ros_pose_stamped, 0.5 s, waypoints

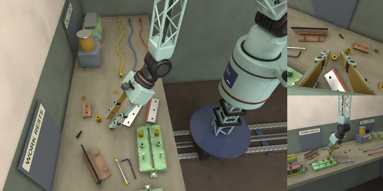R 806 267 73, 60 20 -77, 32 -95 0, 40. Base. Camera 718 784 849, -7 -64 -77, -100 10 0
pose: {position: {x: 0.8064, y: 0.2674, z: 0.0728}, orientation: {x: -0.929, y: -0.151, z: -0.334, w: 0.055}}
gripper: {position: 0.0397}
base: {forward: 0.0000, left: 0.0000, turn_left: 0.000}

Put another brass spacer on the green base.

pose: {position: {x: 0.8119, y: 0.2693, z: 0.0424}, orientation: {x: -0.929, y: -0.150, z: -0.335, w: 0.053}}
base: {forward: 0.0002, left: 0.0001, turn_left: 0.000}
